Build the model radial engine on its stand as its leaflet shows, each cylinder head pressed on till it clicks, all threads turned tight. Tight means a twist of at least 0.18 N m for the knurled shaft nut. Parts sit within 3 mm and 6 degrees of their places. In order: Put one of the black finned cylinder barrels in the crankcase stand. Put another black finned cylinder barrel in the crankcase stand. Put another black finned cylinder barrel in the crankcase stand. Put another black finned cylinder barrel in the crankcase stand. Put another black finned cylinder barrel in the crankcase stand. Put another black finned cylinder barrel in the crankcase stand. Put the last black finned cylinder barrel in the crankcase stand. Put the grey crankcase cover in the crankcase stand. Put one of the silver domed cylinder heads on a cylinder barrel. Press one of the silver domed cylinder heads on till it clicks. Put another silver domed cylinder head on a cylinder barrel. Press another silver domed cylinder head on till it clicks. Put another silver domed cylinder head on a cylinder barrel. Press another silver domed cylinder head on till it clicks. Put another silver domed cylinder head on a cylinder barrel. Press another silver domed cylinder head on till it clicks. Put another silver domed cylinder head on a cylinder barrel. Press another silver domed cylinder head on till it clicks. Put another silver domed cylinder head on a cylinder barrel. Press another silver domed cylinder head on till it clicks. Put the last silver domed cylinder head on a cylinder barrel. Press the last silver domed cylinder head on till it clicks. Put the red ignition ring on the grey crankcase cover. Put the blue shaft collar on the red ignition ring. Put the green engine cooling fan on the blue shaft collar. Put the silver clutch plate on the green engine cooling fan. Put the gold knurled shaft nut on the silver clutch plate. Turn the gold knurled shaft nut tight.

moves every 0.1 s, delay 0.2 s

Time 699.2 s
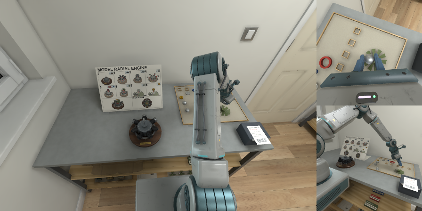C547 R613671417542587525550501413029e542563353 E495548

R434503478494524518500
R434502480495524518500
R436501481497523518500
R440501483498521517500
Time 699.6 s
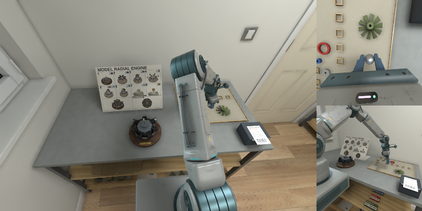C547 R587672408525597506518501402029e526562352 E495548

R453501487499516514500
R469501492499510509500
R485501496500505505500
R495500499500502502500
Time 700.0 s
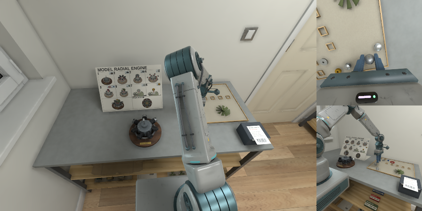C547 R564672403504600500491500400029e520556347 E495548

hold
R500500500
hold
hold
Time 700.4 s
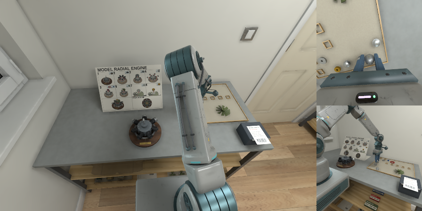C547 R563672402502600500489500401029e520556347 E495548

B496500500
B485500500
B469500500
B455500500
B445500499
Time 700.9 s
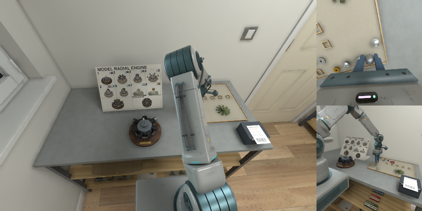C547 R563672402503600499489499401029e521556344 E495548

B441500499
B442500499
B449500499
B461500500
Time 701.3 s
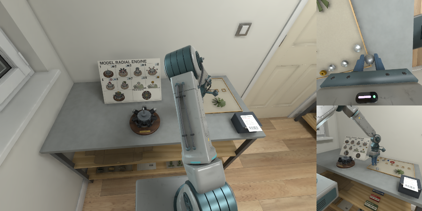C547 R563672402503600500489500401029e520556347 E495548

B477500500
hold
hold
hold
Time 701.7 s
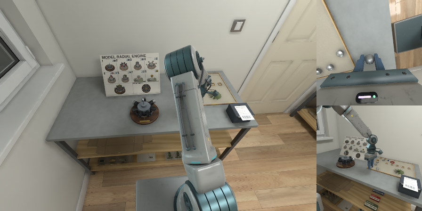C547 R562672403503600500489500401029e520556348 E495548

hold
hold
hold
R493500498500502502500
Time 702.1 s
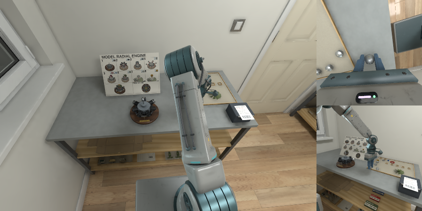C547 R562672402503600500489500401029e520556347 E495548

R483500495501506505500
R469500492502511508500
R459500490502514511500
R450499489503517513500
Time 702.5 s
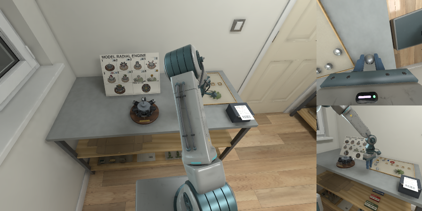C547 R556672401497600501481500402029e520554345 E495548

R446499488505519515500
R444499488506520515500
R445499488507520515500
R448498490507518513500
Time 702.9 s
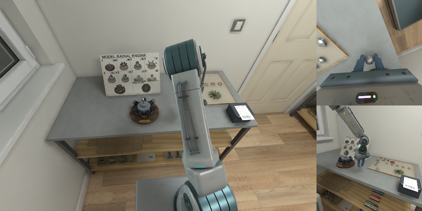C547 R535672396479597511456500410029e519547339 E495548

R453498491508516511500e502486486
R458498492508515510500e500490489
R462499493507514509500
R467499494506513508500
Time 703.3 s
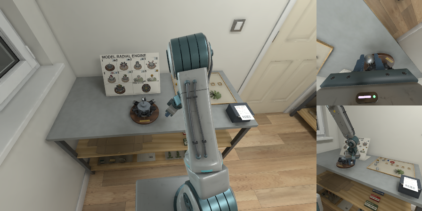C547 R517672393469592526437501422029e520542334 E495548

R471501495506511507500
R473502495507511506500
R474504496507511506500
R474506496507512505500
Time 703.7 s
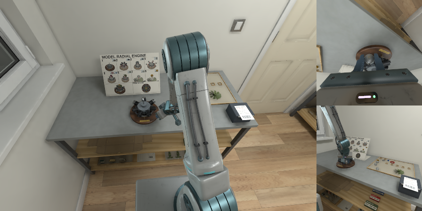C547 R502672389465584541423500436029e515541331 E495548

R477508497507511505500
R483507497506509504500
R489505499504506503500
R495503499
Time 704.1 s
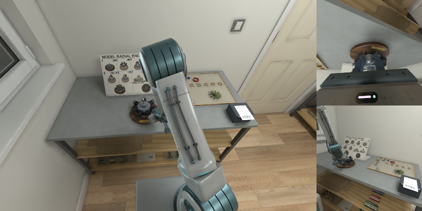C547 R493675388467578554415500447029e502545330 E495548

hold
hold
hold
hold
R501503503500501499500
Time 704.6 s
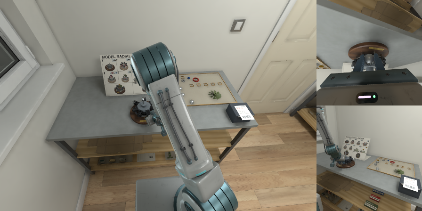C547 R492676388467577555414500450029e499546330 E495548

R502506506499501499500
R500506508
R498503508
R497501506
R497501504
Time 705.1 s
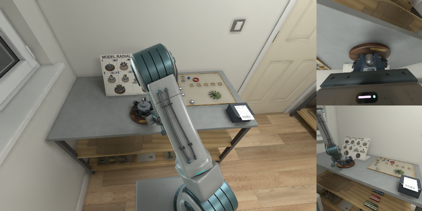C547 R492678390469577555413500450029e499548331 E495548

R499501503501501501500
R500502502502501501500
hold
R499501501
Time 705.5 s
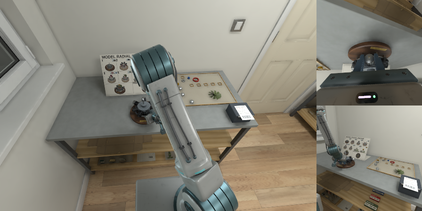C547 R491678392468577556413500451029e498549332 E495548

hold
hold
R500500500
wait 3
R500500500500500500510
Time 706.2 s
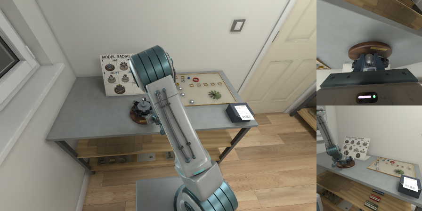C547 R491678392468576557413500451029e498549332 E495548

R500500500500500500509
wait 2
R501495499499500500500
R503483496497499498500
R504477495497499498500
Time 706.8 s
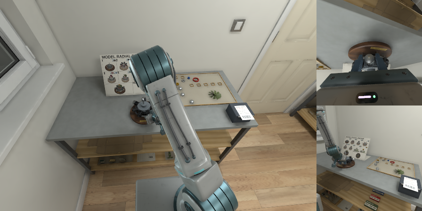C547 R491678392468576557413500451038e498549332 E495548

R503484496498500498500
hold
hold
R501500500
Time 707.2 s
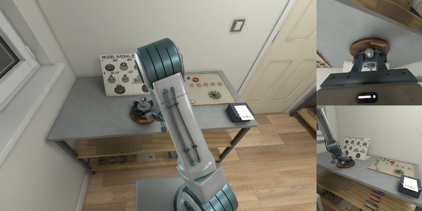C547 R492671390470579554413500450038e502542327 E495548

hold
R500500500500500500462
hold
hold
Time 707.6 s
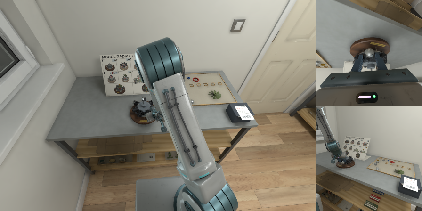C547 R492672390470579554413501451038e502542327 E495548

hold
hold
R500502501
R499504503
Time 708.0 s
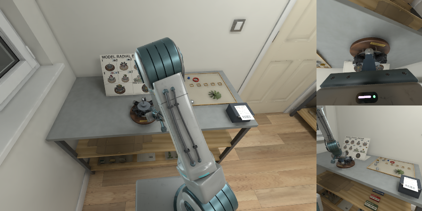C547 R492672390470579554413501451000e502542327 E495548

R497506505
R495508507
R493510509
R491513512
